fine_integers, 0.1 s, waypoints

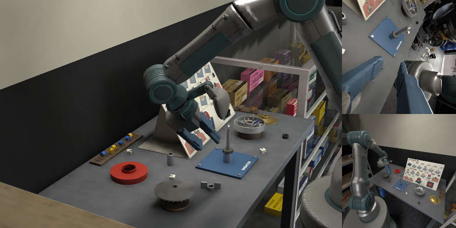R 373 190 155, -15 -65 -75, -73 -44 53, 38. Base. Camera -420 1112 719, 67 -64 -38, -70 -72 -1
37282,18993,15459,21879,-10404,1935,3834,0,0,0

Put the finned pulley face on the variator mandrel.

36310,21701,15090,21887,-7313,2562,3834,-4,17,0
